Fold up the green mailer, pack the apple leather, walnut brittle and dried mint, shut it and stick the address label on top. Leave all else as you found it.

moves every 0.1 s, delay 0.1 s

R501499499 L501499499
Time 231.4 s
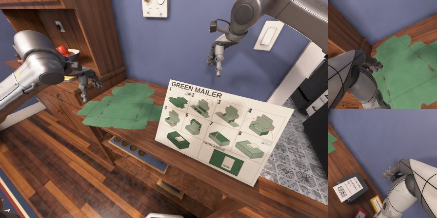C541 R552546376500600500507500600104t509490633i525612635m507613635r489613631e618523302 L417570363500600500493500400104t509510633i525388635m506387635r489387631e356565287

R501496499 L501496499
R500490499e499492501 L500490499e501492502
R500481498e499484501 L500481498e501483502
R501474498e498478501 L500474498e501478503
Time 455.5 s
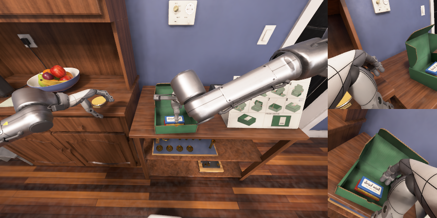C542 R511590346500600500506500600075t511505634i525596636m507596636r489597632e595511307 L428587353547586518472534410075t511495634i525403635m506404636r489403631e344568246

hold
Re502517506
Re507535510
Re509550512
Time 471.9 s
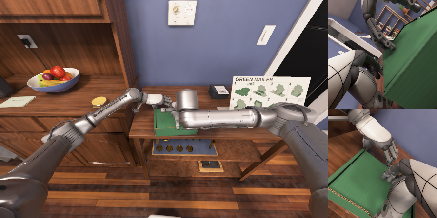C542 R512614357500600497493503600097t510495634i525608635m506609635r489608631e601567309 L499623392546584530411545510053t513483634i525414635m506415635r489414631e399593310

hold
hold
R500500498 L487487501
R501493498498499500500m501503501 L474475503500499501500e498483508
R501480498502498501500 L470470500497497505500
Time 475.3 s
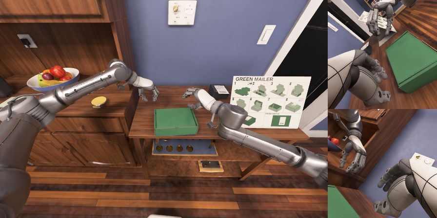C542 R528592371456567560457426551032t515526634i525575635m506575635r489575631e630591271 L477598383508599514402510486028t515471634i525427635m506427636r489427631e384563312

R489499502504487499500e488502516
R489495502506487501500e487501517
R489491503508487503500e486501518
R489486505511488505500e486499520
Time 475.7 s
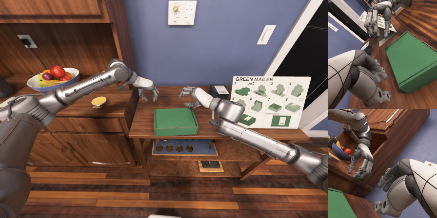C542 R524591373445563555448423537032t515526634i525575635m506575635r489575631e628592273 L477598383508599514402510486028t515471634i525427635m506427636r489427631e384563312

R491481508514490508500e486498521
R494476510516493511500e486497521
R498472514517498514500e485496521
R504470518518503516500e485494522
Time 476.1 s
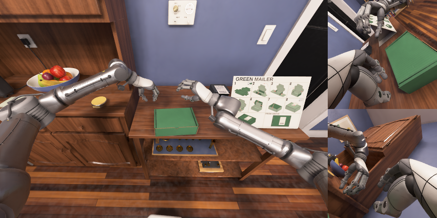C542 R520581377431544558455412514032t515526634i525575635m506575635r489575631e624594277 L477598383508599514402510486028t515471635i525427635m506427636r489427631e384563312

R510470522518509517500e485493523
R517472527516515517500e486491523
R525475531513521517500e486488524
R531481534510526515500e485489523
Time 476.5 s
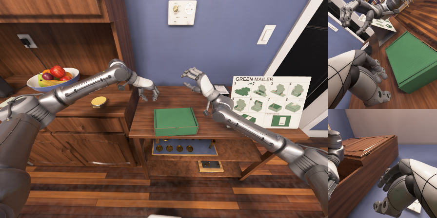C542 R526567389434511574478403495032t515526634i525575635m506575635r489575631e621595280 L477598383508599514402510486028t515471635i525427635m506427636r489427631e384563312

R536489535505530513500e483494522
R538499533500533510500e481498521
R539509531495534507500e480500520
R537517527490532504500e479501519
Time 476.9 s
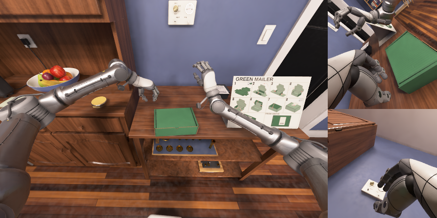C542 R541563403464497593493400494032t515526634i525575635m506575635r489575631e618591285 L477598383508599514402510486028t515471634i525427635m506427636r489427631e384563312

R534524522487530502500e479501518
R530529516484528499500e480501517
R525532510481525498500e480501516
R520532506480521497500e481500516
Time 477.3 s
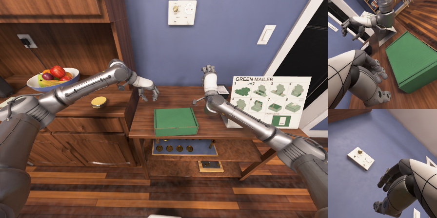C542 R559575414511517598498401517032t515527634i525575635m506575635r489575631e615591289 L477598383508599514402510486028t515471634i525427635m506427636r489427631e384563312

R515530502481516496500e483499515
R511528499482513496500e483500514
R508524497484510497500e484499513
R505519496487507497500e485499512
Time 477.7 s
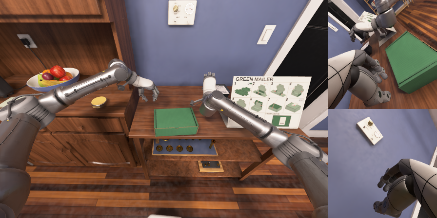C542 R566589415532540586500409542032t515527634i525575635m506575635r489575631e612591291 L477598383508599514402510486028t515471635i525427635m506427636r489427631e384563312

R503513496490505498500e486500511
R502508497494503499500
hold
hold
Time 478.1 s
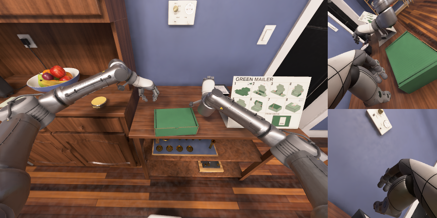C542 R567594414538549578501415552032t515527634i525575635m506575635r489575631e611591292 L477598383508599514402510486028t515471634i525427635m506427636r489427631e384563312

hold
hold
R512505502497506501500
R525511507495512502500
R531515509494514502500
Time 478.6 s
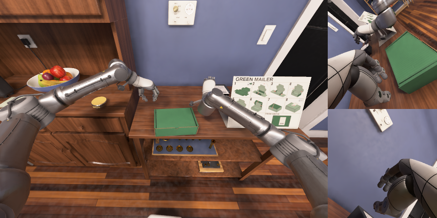C542 R571596414542551575505417555032t515527634i525575635m506575635r489575631e611591293 L477598383508599514402510486028t515471634i525427635m506427636r489427631e384563312

R531515509494514502500
R532514508494515502500
R529513508494514502500e468508516
R518508504496509501500e471510513
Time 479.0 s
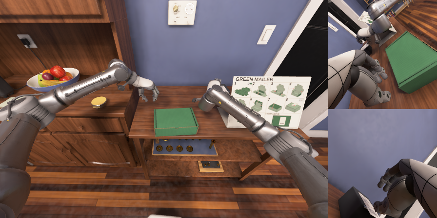C542 R584602418554559560519422559032t515527634i525575635m506575635r489575631e607591295 L477598383508599514402510486028t515471635i525427635m506427636r489427631e384563312

R507504500
hold
hold
R508511498504501499500
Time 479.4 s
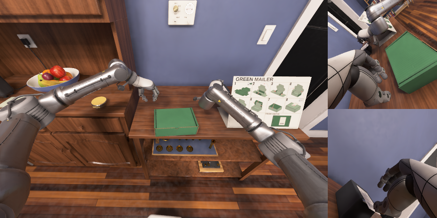C542 R588604419557561555522424561032t515527634i525575635m506575635r489575631e603593296 L477598383508599514402510486028t515471635i525427635m506427636r489427631e384563311

R515522499507501497500
R520527500509500496500
R521524503509500497500
R523518508506500498500
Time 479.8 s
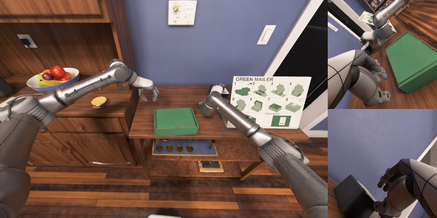C542 R594612420560553560520417553032t515527634i525575635m506575635r489575631e603598293 L477598383508599514402510486028t515471635i525427635m506427636r489427631e384563311

R523512512503500499500
R522505514
R518502512
R511500507
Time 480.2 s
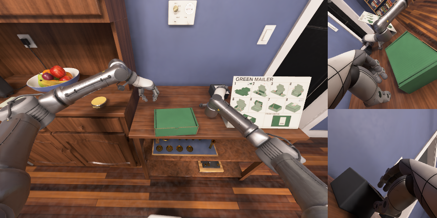C542 R602617425560550562519415550032t515527634i525575635m506575635r489575631e602599294 L477598383508599514402510486028t515471634i525427635m506427636r489427631e384563311

hold
hold
Rt500502500i500499500m500499500r500499500
Rt501505500i500496500m500495500r500495500
hold
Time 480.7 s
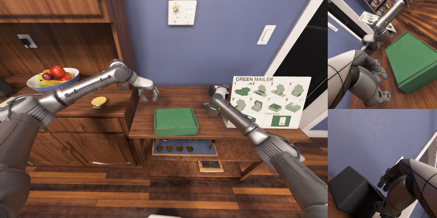C542 R604617427560550562519415550031t515527634i525574635m506574635r489575631e601598295 L477598383508599514402510486028t515471634i525427635m506427636r489427631e384563312

Rt501504500i500496500m500495500r500495500
Rt501504500i500496500m500495500r500495500
Ri500496500m500495500r500495500
Rt501503500i500496500m500495500r500495500
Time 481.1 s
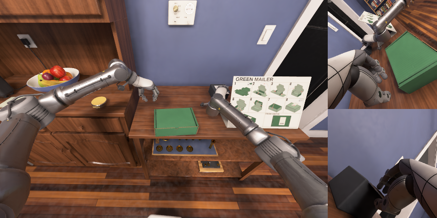C542 R604617427560550562519415550019t516533634i525569635m506568635r489568631e601598295 L477598383508599514402510486028t515471635i525427635m506427636r489427631e384563311

Rt501503500i500496500m500495500r500495500
Rt501504500i500496500m500495500r500495500
Ri500495500m500495500r500495500
Rt501504500i499500500m500495500r500495500
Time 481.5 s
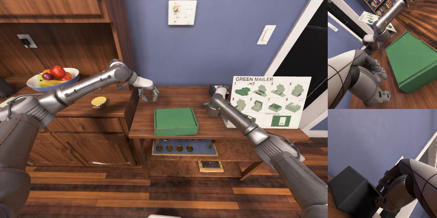C542 R604617427560550562519415550010t516537634i525565636m506562635r489562631e601597295 L477598383508599514402510486028t515471634i525427635m506427636r489427631e384563312

Ri500501500m500500499r500495500
Rt501504500m500501499r500496500
Rt501504500
hold
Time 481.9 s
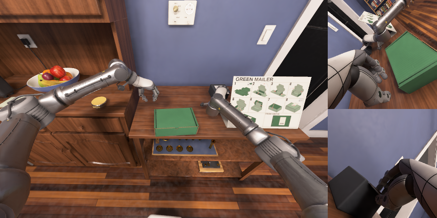C542 R604617427560550562519415550006t517541634i525565636m506562635r489556631e601597295 L477598383508599514402510486028t515471634i525427635m506427636r489427631e384563312

Rt501503500
Rt500499500i500498499r500502500
Rt500504499i499495499m500499500
Rt501508497i499493498m500497499
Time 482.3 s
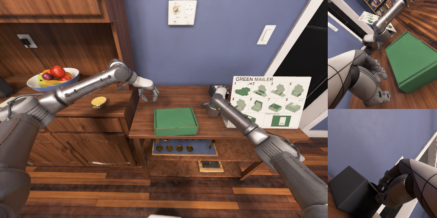C542 R604617427560550562519415550004t517543634i525565635m506562635r489556631e601598295 L477598383508599514402510486028t515471634i525427635m506427636r489427631e384563312

Rt500506498i499495499m500498499
Rt500506498i499495498m500497499
Rt500505498i499494498
Rt500507497m500496498
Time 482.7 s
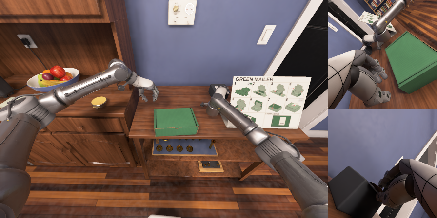C542 R605617427560550562519415550000t518546633i524564635m507562635r489558631e601597295 L477598383508599514402510486028t515471634i525427635m506427636r489427631e384563312

Rt500508497i499493498
Rt500509497m500495498
Rt500509497
R500497497t500508497
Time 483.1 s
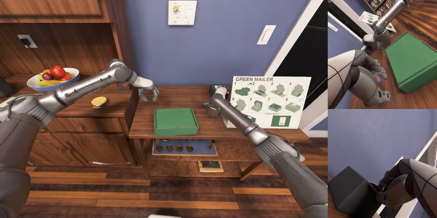C542 R605617427560550562519415549000t518547633i524563635m507562635r489558631e601597295 L477598383508599514402510486028t515471634i525427635m506427636r489427631e384563312

R499492495t500508497
R494483489t499508497i499493498m499494498r500499500
R488473484t499508497r500497499
R483464486t499508497i500495498r500498499e493488512
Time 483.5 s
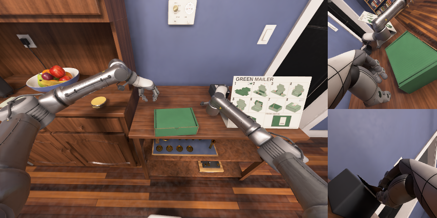C542 R603612424560550562519415550000t518548633i524561635m506559634r489557631e603597294 L477598383508599514402510486028t515471635i525427635m506427636r489427631e384563311

R479462491t499508497m500498499
R474462494t499508497i500495498
R469466493t499508497
R465470492t498506498i499496499
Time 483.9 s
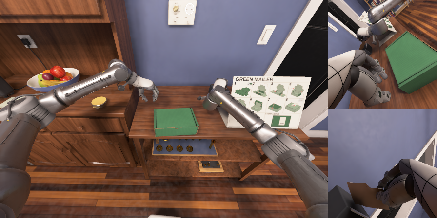C542 R593598421560550562519415550000t518548633i525560634m506559634r489556630e605594295 L477598383508599514402510486028t515471635i525427635m506427636r489427631e384563311

R465475491t498505498i499497499
R477485493t498506498i499496499
Rt498504499i500498499r500501500
Rt498504499
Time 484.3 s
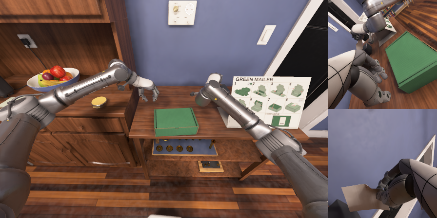C542 R582590419560550562519415550000t518548633i524561635m506559634r489556630e602592298 L477598383508599514402510486028t515471634i525427635m506427636r489427631e384563312

Rt498504498i500497499
Rt498504498
R500499498t497504498
Rt497505498
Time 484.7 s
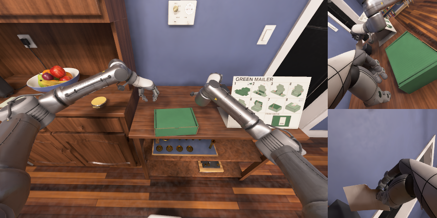C542 R582590419560550562519415550000t518547633i525560635m506558634r489556630e601592298 L477598383508599514402510486028t515471634i525427635m506427636r489427631e384563311

Rt497505498i499498499r500501500
R500499499t497505498
Rt497505498
Rt497505498
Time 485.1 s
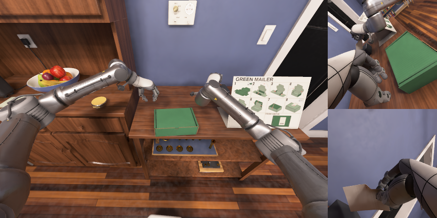C542 R582590419560550562519415550000t518547633i525560634m506558634r489557630e601592298 L477598383508599514402510486028t515471635i525427635m506427636r489427631e384563312

Rt497504498
R492497491t497504498
R476492479t497504499
R463489470t497505498e482503509
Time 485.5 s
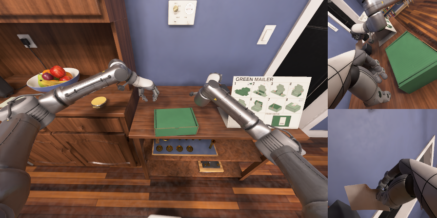C542 R581589418560550562519415550000t518547633i524560634m506558634r489557630e601592298 L477598383508599514402510486028t515471635i525427635m506427636r489427631e384563311

R459489466t497507498i500496499
R460491464500500498500t497508497m500498499
R462495462500498496500t497509497i499495499
R465497460501496494500t497508497m500497499
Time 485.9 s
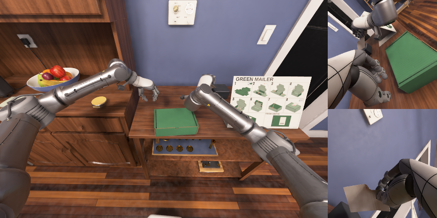C542 R565585405560549563518415550000t518548633i525560635m506558634r489557630e598595299 L477598383508599514402510486028t515471635i525427635m506427636r489427631e384563312

R466499458501495493500t496508497
R466500457501495492500t496508497
R466501457501495491500t496509497e486519494
R466502457502495491500t496509497e485521492
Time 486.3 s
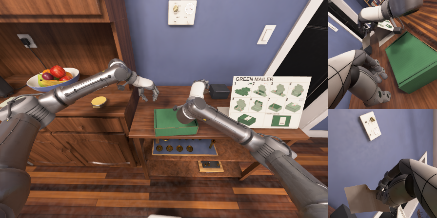C542 R549584387560542569504413549000t518548633i524560635m506558634r489557630e597599297 L477598383508599514402510486028t515471635i525427635m506427636r489427631e384563312

R466503457502495492500t496509497
R464504459502495492500t496509497i499494498
R461507462501495491500t496509497
R458510467501495491500t496509497m500497499
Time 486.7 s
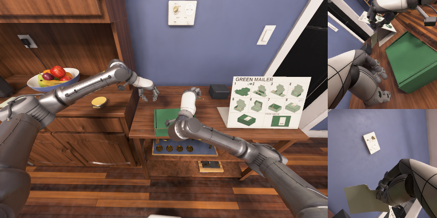C542 R535585370558533574491412547000t518548633i524560635m506558634r489557630e593606293 L477598383508599514402510486028t515471635i525427635m506427636r489427631e384563312

R455514473501494491500t496509496e472517498
R454516478502494492500t495509496m500496498e469523493
R457517482502495493500t495508497i500494498
R467513487501496494500t496507497i500495498m500497499
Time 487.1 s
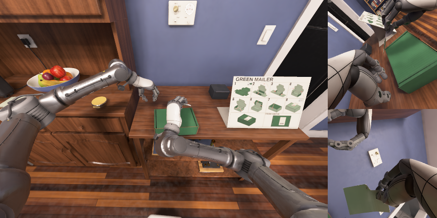C542 R517590360556526579477413544000t518548633i524560635m507558634r489557630e583614292 L477598383508599514402510486028t515471634i525427635m506427636r489427631e384563312

R484507493t496506498i500496499
Rt496506498i499497499
Rt496506498m500498499
Rt496507498
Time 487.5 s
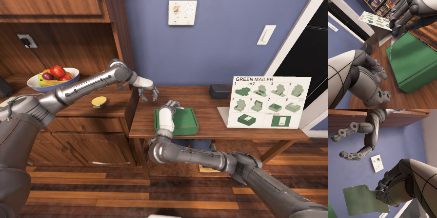C542 R511592358555523580472414543000t518547634i525560635m507557635r489557630e577617291 L477598383508599514402510486028t515471634i525427635m506427636r489427631e384563312

Rt496507497
R500501499t496506497
R499507502t496506497
R499513505t496506498
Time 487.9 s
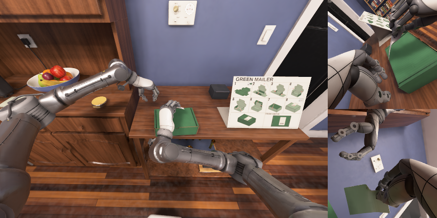C542 R511593359555523580472414543000t518547633i525560635m507557635r489557630e577617291 L477598383508599514402510486028t515471635i525427635m506427636r489427631e384563312

R499515506t496506498
R500514504t496507498 L504500498500500501500
R500515497499501503500t496506498 L519500494498500502500
R501516489497502507500t496506498 L537500489495501502500
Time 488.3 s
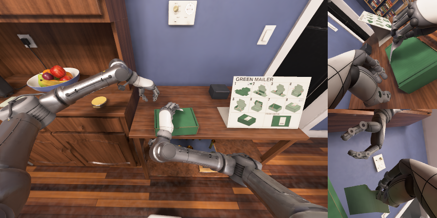C542 R510599361555523580473414543000t518547634i525560635m507557635r489557630e577618290 L478598383508599514401510486028t515471635i525427635m506427636r489427631e385563312

R502518485496503509500t496506497 L547501486494502503500
R502518486495503510500t496506497e488515485 L548502486493502503500
R501517489495504510500t496506497e485519480 L545507487493502503500
R501515491496504510500t496507498e485516483 L544513488494502502500
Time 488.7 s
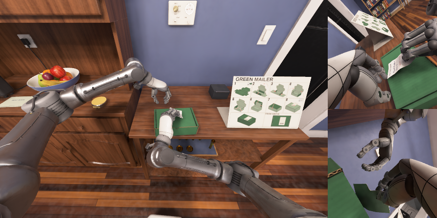C542 R511606356554536576486414550000t518547633i525560635m507557635r489557630e574624284 L496599378504600504401504488028t515471635i525427635m506427636r489427631e396563319

R500509494497502506500t496507498 L541521491494501502500
R500504497t496507498 L535525493494501502500
R500501498500500500500t496506498 L522518495
R500500498t496506497 L508507497
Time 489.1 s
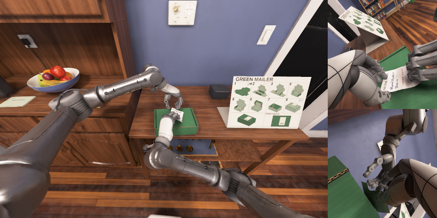C542 R511610355553543573494416553000t518548634i525560635m507557635r489557630e570629278 L512607375500600495401500490028t515471634i525427635m506427636r489427631e411566325

Rt496506497
Rt496506497 L499500498500500500500
Rt496506498
Rt496507498
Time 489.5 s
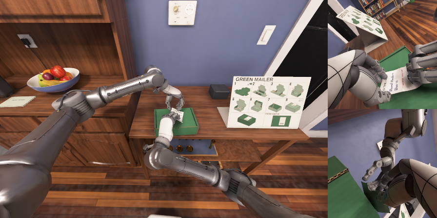C542 R511610355553542573494416553000t518547633i525560635m507557635r489557630e570629278 L512608375501600495401500490028t515471634i525427635m506427636r489427631e413567325

Rt496507498
Rt496507498
R500500498500497500500t496506498 L500498498
R501500498500493500500t496506497 L500495498
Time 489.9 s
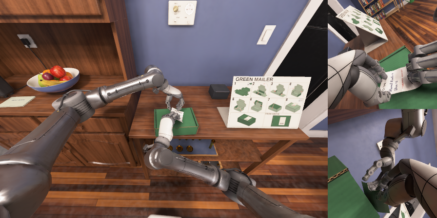C542 R511610355553542573494416553000t518548634i525560635m507557635r489557630e570629278 L512608375501600494401500490028t515471634i525427635m506427636r489427631e413567325

R502500498501489500500t496506497 L501494498
R503501497501488500500t496506497 L501496498
R503501497500488500500t496507498
R503501498500488499500t496507498
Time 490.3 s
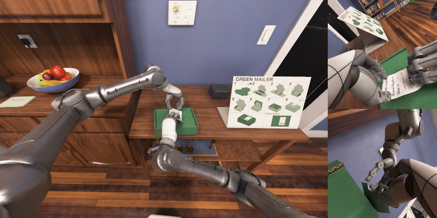C542 R511610355542542581486415551000t518547633i525560635m507557635r489557630e578628277 L512606374500600495401500490028t515471634i525427635m506427636r489427631e413566325

R502501498500490499500t496507498
Rt496507497i499496498
Rt496506497
R499500499t496506497
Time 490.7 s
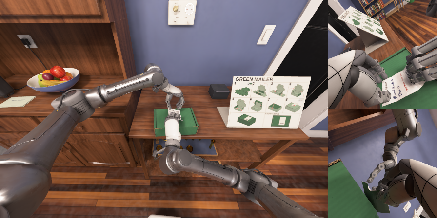C542 R512610355533542584480416550000t518548634i525560635m507558635r489557630e586625277 L512606374500600495401500490028t515471635i525427635m506427636r489427631e413566325

Rt496506498i500496499
Rt496507498
Rt496507498
R499501499t496507498
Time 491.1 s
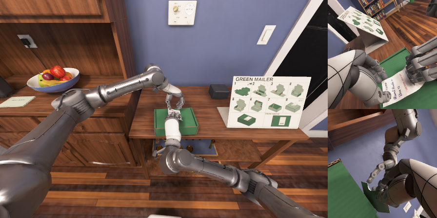C542 R512610355533542584480416550000t518548633i525560635m507557635r489557630e586625277 L512606374500600495401500490028t515471634i525427635m506427636r489427631e413566325

Rt496506498
Rt496506498
Rt496506497
Rt496506497
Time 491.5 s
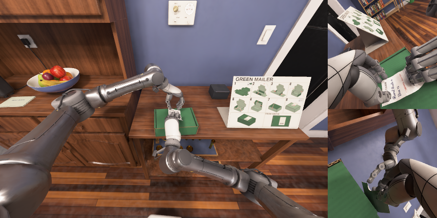C542 R512610355533542584480416550000t518548634i525560635m507558635r489557630e586625277 L512606374500600495401500490028t515471634i525427635m506427636r489427631e413566325

Rt496506497 L500501499
Rt496507498 L500506498
Rt496507498 L500512497
Rt496507498 L500515496e513508502
